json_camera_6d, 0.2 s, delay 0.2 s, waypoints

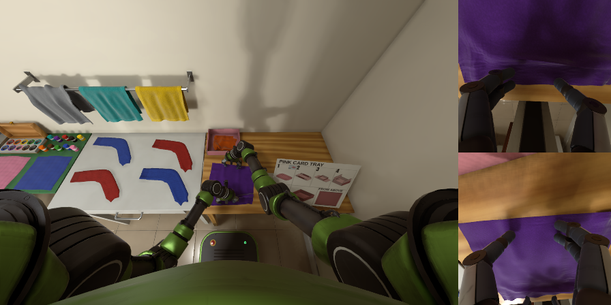R 18 91 1036, 0 54 84, 99 10 -6, 63, tips 0 -41 146, 12 39 146, -12 39 146. L -12 289 909, 0 53 85, 100 3 -2, 63, tips 0 40 145, 12 -39 146, -12 -39 146. Base. Head 0 57. Camera 950, 0 -54 -84
{"right": {"position": [0.018, 0.091, 1.036], "rotation": [0.114, -0.835, 0.538, 0.993, 0.097, -0.060], "gripper": 0.063, "thumb": [0.000, -0.041, 0.146], "index": [0.012, 0.039, 0.146], "middle": [-0.012, 0.039, 0.146]}, "left": {"position": [-0.012, 0.289, 0.909], "rotation": [0.039, -0.845, 0.533, 0.999, 0.034, -0.020], "gripper": 0.063, "thumb": [0.000, 0.040, 0.145], "index": [0.012, -0.039, 0.146], "middle": [-0.012, -0.039, 0.146]}, "base": [0.000, 0.000, 0.000], "head": [-0.001, 1.002]}

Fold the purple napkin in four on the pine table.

{"right": {"position": [0.018, 0.098, 1.048], "rotation": [0.113, -0.836, 0.537, 0.994, 0.097, -0.058], "gripper": 0.063, "thumb": [0.000, -0.041, 0.146], "index": [0.012, 0.039, 0.146], "middle": [-0.012, 0.039, 0.146]}, "left": {"position": [-0.012, 0.296, 0.921], "rotation": [0.056, -0.845, 0.532, 0.998, 0.048, -0.028], "gripper": 0.063, "thumb": [0.000, 0.041, 0.145], "index": [0.012, -0.040, 0.146], "middle": [-0.012, -0.040, 0.146]}, "base": [0.000, 0.000, 0.000], "head": [0.011, 1.001]}
